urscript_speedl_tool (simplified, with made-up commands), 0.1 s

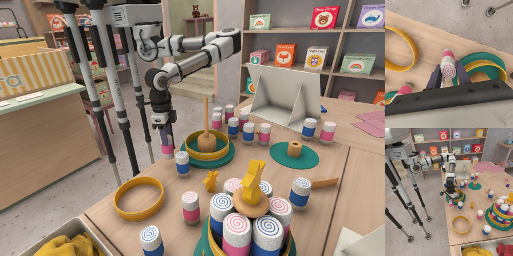R -120 393 631, 0 100 -1, 15 0 99, 33. Base. Camera 1274, -3 49 87, 100 6 0

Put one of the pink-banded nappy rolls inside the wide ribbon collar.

speedl(in_tool([-0.024, 0.008, -0.064, 0.00, 0.00, -0.69]), a=5)
rq_move(185)
set_base([0.000, 0.000, 0.00])
